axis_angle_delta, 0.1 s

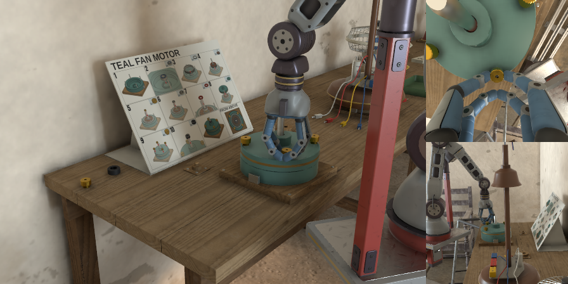R 558 207 106, 0 0 -100, -58 -82 0, 18, tips 19 -16 147, 18 17 147, -18 5 143, -18 -5 143. Base. Camera -348 608 530, 90 -23 -38, -26 -97 0

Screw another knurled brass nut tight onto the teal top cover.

position: 0.0 -0.4 0.1; rotation: 0.00 -0.05 1.00 13.4; gripper: 1.8; thumb: 0.0 -0.1 0.0; index: 0.0 -0.1 -0.1; middle: 0.0 0.0 -0.1; ring: 0.0 0.0 -0.1
base: 0.0 0.0 0.0
